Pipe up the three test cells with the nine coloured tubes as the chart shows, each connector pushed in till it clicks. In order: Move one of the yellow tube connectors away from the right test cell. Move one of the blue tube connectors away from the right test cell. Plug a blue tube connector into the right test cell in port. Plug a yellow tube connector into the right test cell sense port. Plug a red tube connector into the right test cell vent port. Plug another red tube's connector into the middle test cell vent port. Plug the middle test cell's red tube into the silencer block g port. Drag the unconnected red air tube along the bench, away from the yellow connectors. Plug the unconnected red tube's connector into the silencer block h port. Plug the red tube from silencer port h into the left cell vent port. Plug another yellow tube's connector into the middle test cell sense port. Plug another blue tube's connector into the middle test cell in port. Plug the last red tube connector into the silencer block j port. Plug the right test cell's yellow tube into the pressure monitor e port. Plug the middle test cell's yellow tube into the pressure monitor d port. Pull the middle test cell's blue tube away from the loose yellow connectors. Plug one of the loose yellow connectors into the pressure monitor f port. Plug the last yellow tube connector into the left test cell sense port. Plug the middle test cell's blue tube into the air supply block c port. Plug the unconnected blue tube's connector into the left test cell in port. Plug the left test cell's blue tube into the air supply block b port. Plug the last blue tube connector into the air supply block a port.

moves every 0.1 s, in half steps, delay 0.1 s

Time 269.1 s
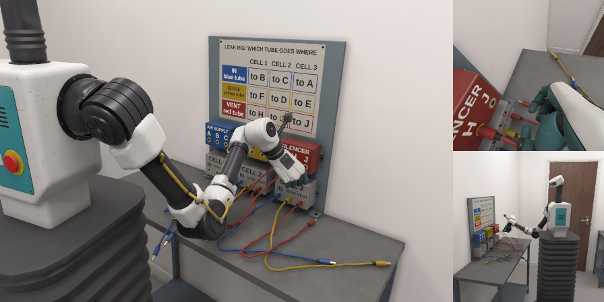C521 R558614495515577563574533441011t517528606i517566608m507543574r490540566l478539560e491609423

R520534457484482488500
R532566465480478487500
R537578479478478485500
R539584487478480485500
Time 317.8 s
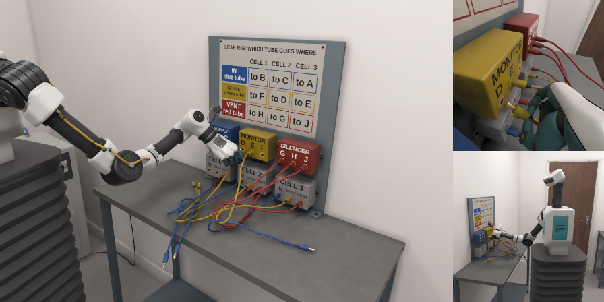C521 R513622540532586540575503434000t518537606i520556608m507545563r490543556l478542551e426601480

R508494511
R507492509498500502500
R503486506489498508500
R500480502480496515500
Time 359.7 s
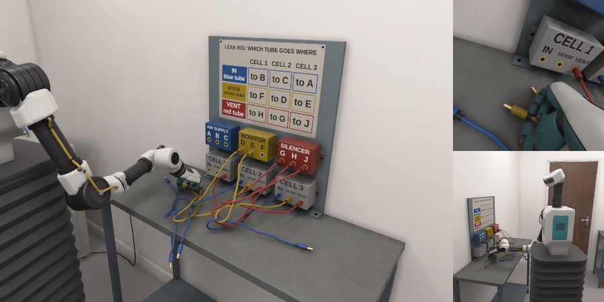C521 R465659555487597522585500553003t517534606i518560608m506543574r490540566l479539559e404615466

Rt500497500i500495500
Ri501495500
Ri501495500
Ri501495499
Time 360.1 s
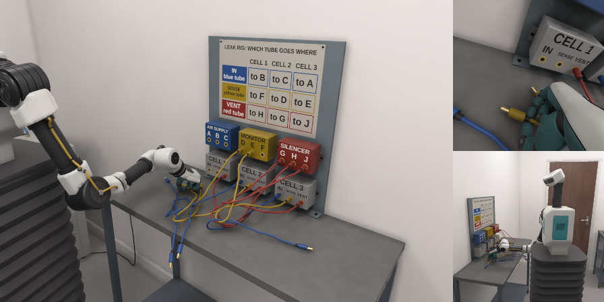C521 R465659555487597522585500553002t517531606i519554608m506543574r490540566l479539559e404615466

Rt500499500i500495499
Rt501502500i500498499
Rt501507498i501495497m500500498r500500497l500501498
Rt501510496i502493495m500500497l500500497
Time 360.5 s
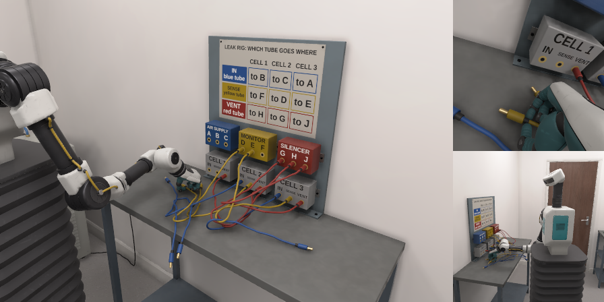C521 R465659555487597522585500553001t518532606i519552608m506543573r490540566l479539559e404615466

Rt501510495i502491494m500500497l501500497
Rt501510496i501490494m500500497r500500497l501501498
Rt501509496m500500497l501501498
Rm500500497r500500497l500500498
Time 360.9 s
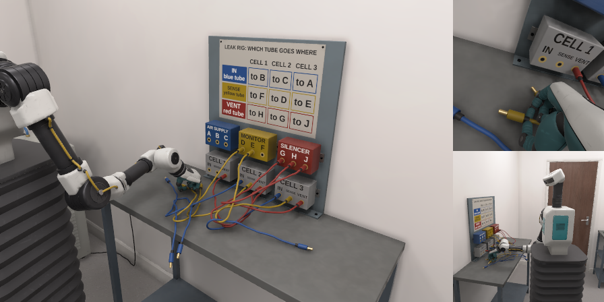C521 R465659555487597522585500553000t517534606i519552608m506543569r490540562l479540556e404615466

Ri502489494m500500497r500500497l500500498
hold
Rt501509495m500500498r500500498l500500498
Rt501507496i501494495m500500501r500501500l501500500
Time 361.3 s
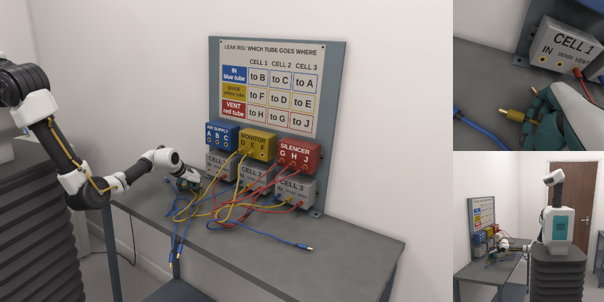C521 R465659555487597522585500553000t517534606i520552609m506543566r490540559l478540553e404615466

Rt500502499i499503498m500500505r500501504l501499502
Rt500498500i498509499m500500506r500500504l500499506
Rt500497501i498509500m500500506r500499503
Rt501496501i499508500m500500502r500500502
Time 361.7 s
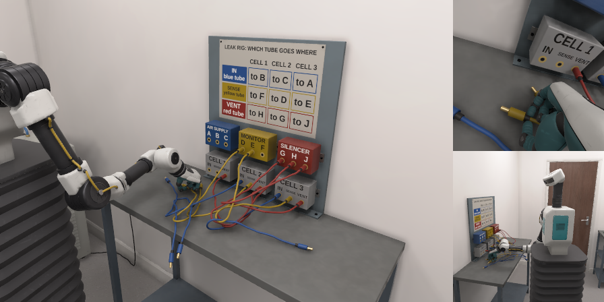C521 R465659555487597522585500553003t517533606i518560608m507543572r490540563l478539558e404615466

Rt500499500i499503500m500500502r500500502
Rr500500502l501500501
Ri500499500r500500502
hold
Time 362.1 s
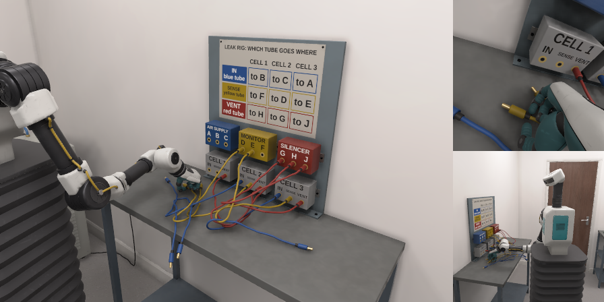C521 R465659555487597522585500553006t517532606i518563608m507543574r490540566l479539560e404615466

Ri500499500
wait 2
R496496501
R494498503
R495498505
R495498505
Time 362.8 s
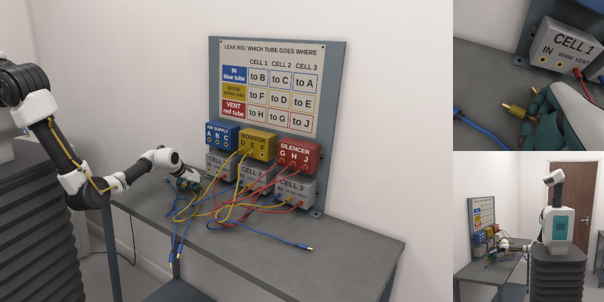C521 R465660555487597522585500553006t517532606i518563608m507543574r490540566l479539560e404616466

hold
hold
hold
Rt500504500i500495500
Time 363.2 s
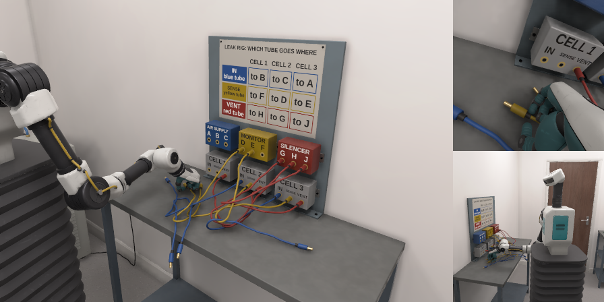C521 R465660556487597522585500553006t517532606i518563608m507543574r490540566l479539560e404616466

hold
Ri500495500
Rt500502500i501495500
Ri501495500
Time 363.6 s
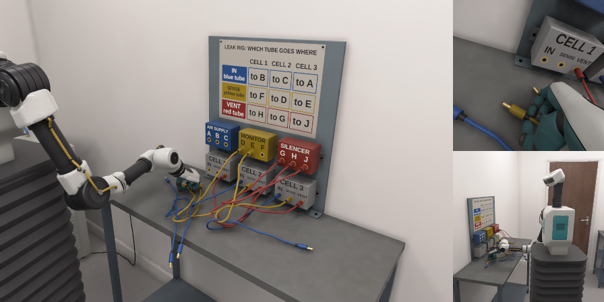C521 R465660556487597522585500553000t517536607i518558608m507543574r490540566l479539560e404616466

Rt500498499i500498499
Rt501504497i501494496m500500498r500501498l500501498
Rt501509495i501491494m500500497r500500497l500500497
Rt501510495i502491495m500500497l501500497
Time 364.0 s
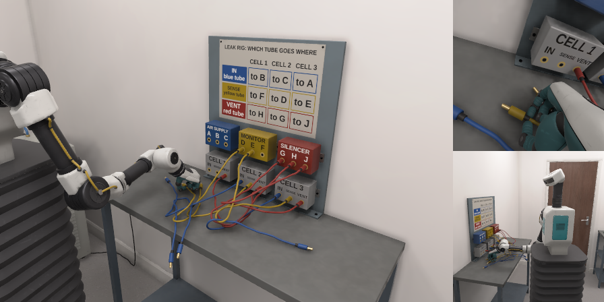C521 R465660556487597522585500553000t518536605i519555607m507543572r490540564l479539558e404616466

Rt501509496m500500497r500500497l501500497
Rm500500497r500500497
Rm500500497l500500498
Rm500500497r500500497l500500498
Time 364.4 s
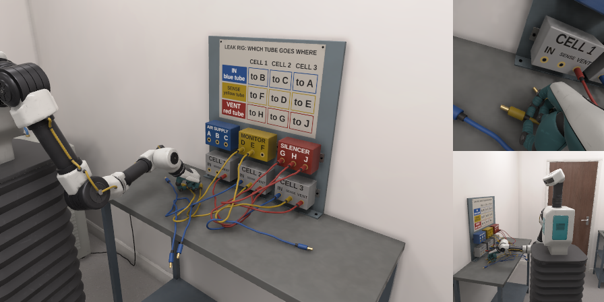C521 R465660556487597522585500553000t518536605i520555607m507543569r490540561l479539555e404616466

R500492500m500500497l500500498
R504464499500504502500
R508430497502510502500m500500497r500501498l500501498
R515406492503522504500
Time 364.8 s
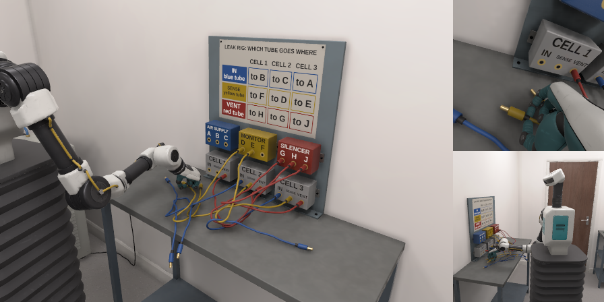C521 R466653556487596523586500550000t518536605i520555607m507543565r490540558l479540553e406615466

R520398485505532507500
R526400480505536509500m500501499r499501499l500501499
R529404476505538509500
R534410469503538508500
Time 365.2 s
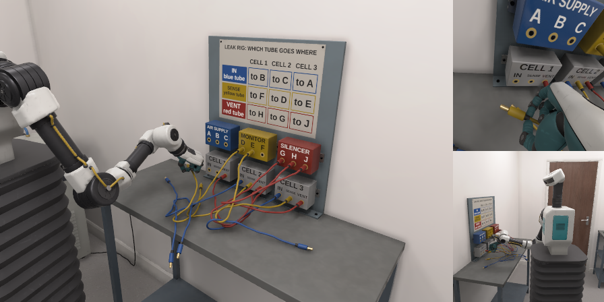C521 R471634552488595530596504528000t517536606i520555607m507544563r490541557l478541551e414611464

R537414465503538508500m500501499r500502499l500501499
R541420462503538508500
R543424462503538508500
R547434461503536508500
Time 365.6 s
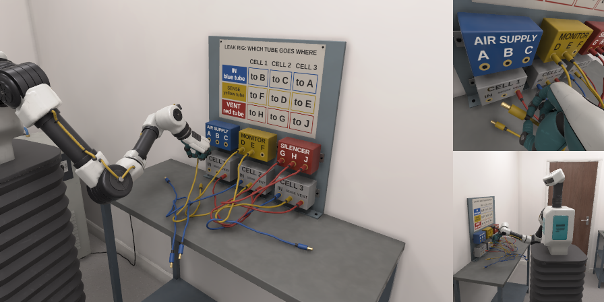C521 R480618544491593535600509501000t517536606i520554607m507545562r490543556l478542550e425604461

R553440460503536508500
R559448460503538506500
R563454457503538506500
R569464456505538507500
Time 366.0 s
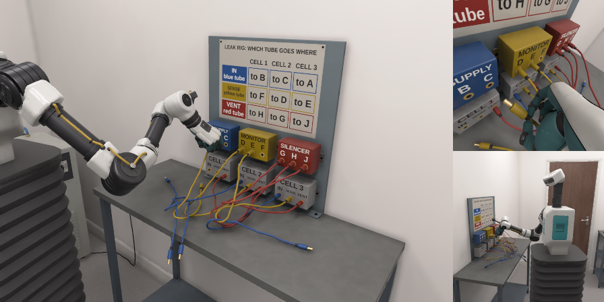C521 R492607536497592539596514475000t517536606i520554607m507545562r490543556l478542550e436593457

R574470453505536507500
R576480451507536507500
R578488449511536507500
R574504453515534506500
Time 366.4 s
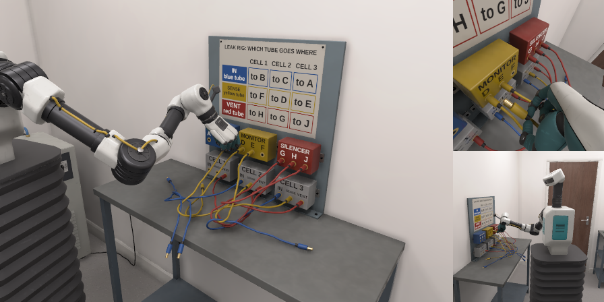C521 R509604526503589545585521452000t517536606i520554607m507545562r490543556l478542550e444582451

R571520460521532503500
R557536474525526503500
R544544486526520500500
R531548502518512500500
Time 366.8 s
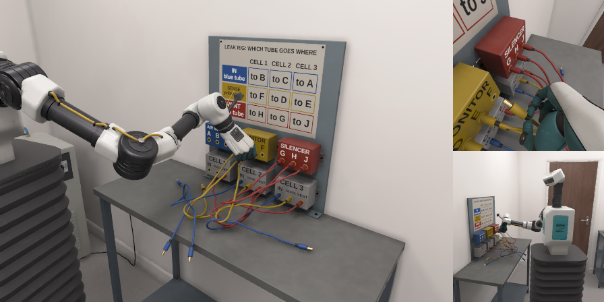C521 R522610521510581558574532442000t517536606i520554607m507545562r490543556l478542550e446578446

R520546513510506499500
R506528517
R499510508
hold
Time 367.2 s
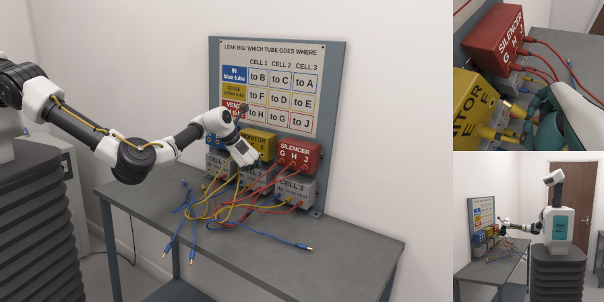C521 R525617523512579561573535441000t517536606i520554607m507545562r490543556l478542550e443583451

hold
hold
hold
R503502506494494501500
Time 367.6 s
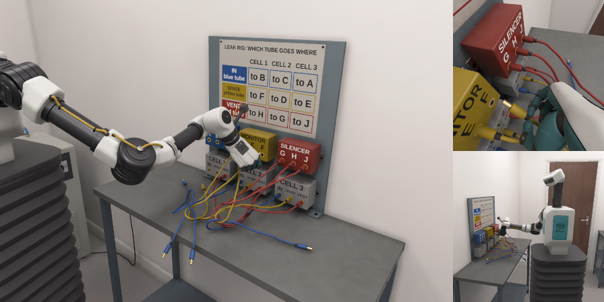C521 R525617523512578561573535441000t517536606i520554607m507545562r490543556l478542550e443583451

R506506511490490503500
R508508515489488506500
R506506513488490504500
R501504510
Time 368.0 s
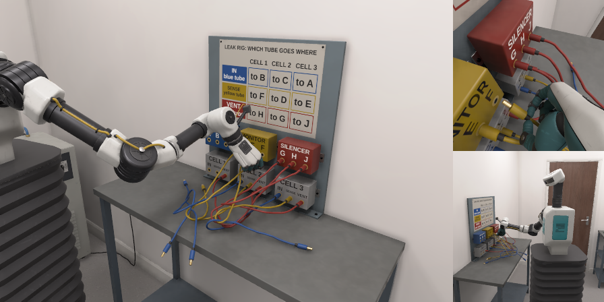C521 R526619525505583556576533444000t517536606i520554607m507545562r490543556l478542550e443586460

R499500504498498500500
hold
hold
hold
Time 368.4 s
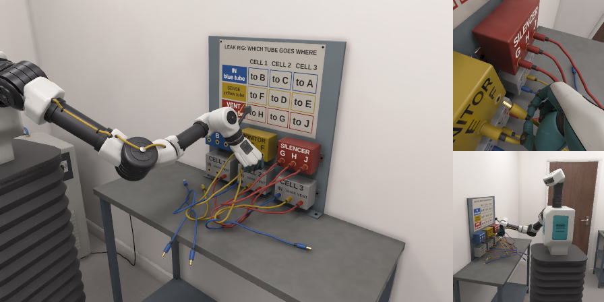C521 R526620525504583555577533445000t517536606i520554607m507545562r490543556l478542550e442586461

R501498506
R505498509
R506498511
R506496511
R503496510
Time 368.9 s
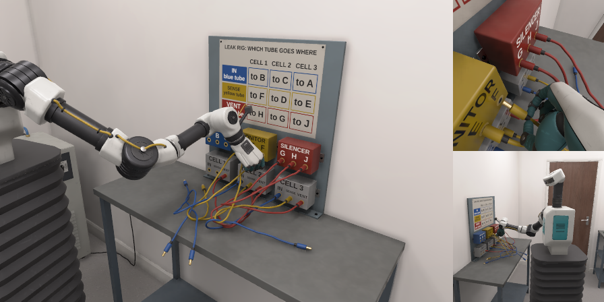C521 R527620526504583555577533445000t516536606i520554607m507545562r490543556l478542550e442586464

R505494509498500500500
R503490506493500505500
R501486504485498510500
R500480502478494515500
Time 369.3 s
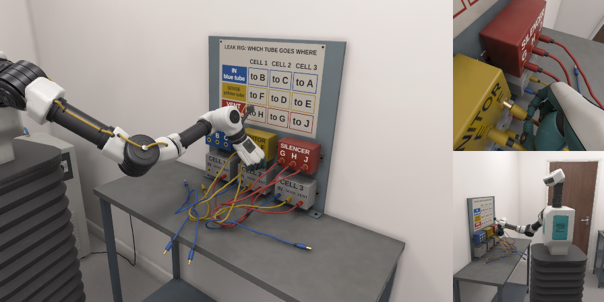C521 R528619527501585552576533444000t516536606i520554607m507545562r490543556l478542550e443585470

R502476500476492517500
R502476500
R502480502500500500500
R502484502509504493500
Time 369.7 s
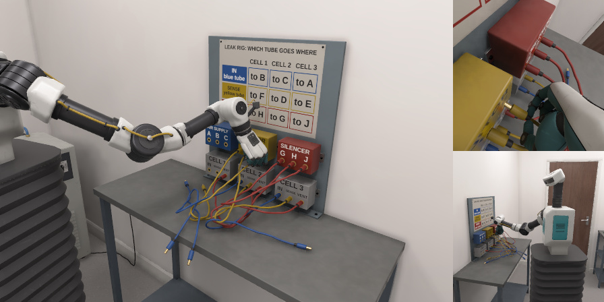C521 R528616526492590542575533443000t516536606i520554607m507545562r490543556l478542550e444581478

R504484501511504490500
hold
hold
hold
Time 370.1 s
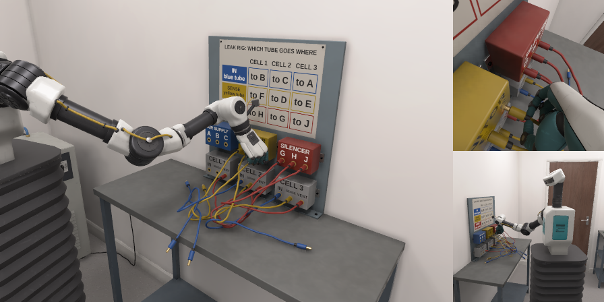C521 R529615526496588547576533443000t516536605i520555607m507545562r490543556l478542550e444582475

hold
hold
hold
hold
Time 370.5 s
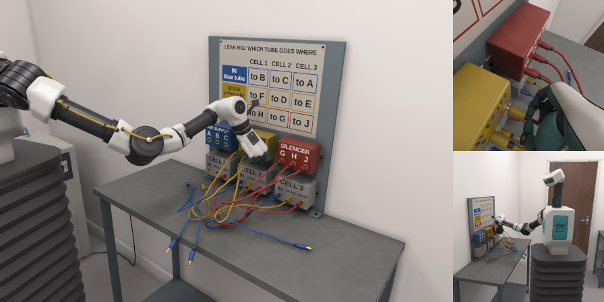C521 R529615527496588547576533444000t517536605i520555607m507545562r490543556l478542550e444582475

hold
hold
hold
R501492504
R501490510
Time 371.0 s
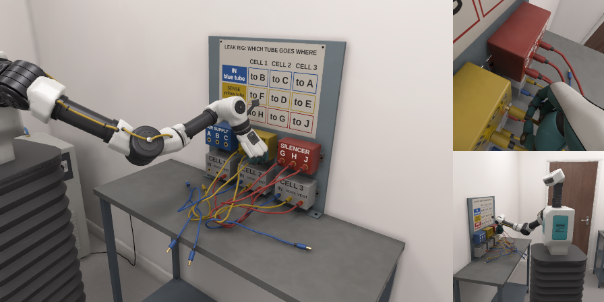C521 R529615527496588546576533443000t517536605i520555607m507545562r490543556l478542550e444582475

R504490514
R504490516
R504490518
R505490520
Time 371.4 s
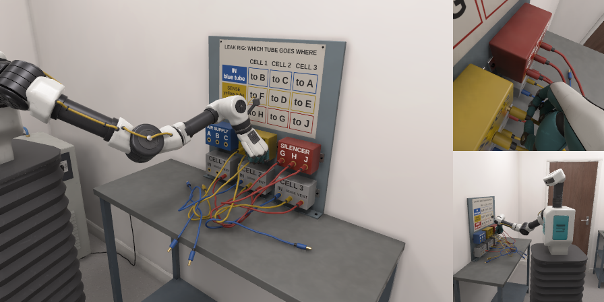C521 R530614527496589546575533443000t516537605i520555608m507545562r490543556l478542550e444581478

R507492521
R507492523
R505492523
R505492520
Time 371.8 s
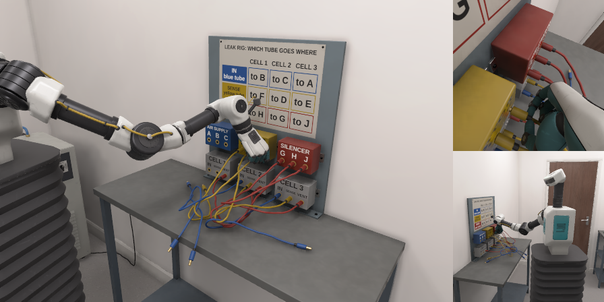C521 R530614529496589546575533443000t515537605i519555608m507545562r490543556l478542550e444580481

R504492516
hold
hold
hold
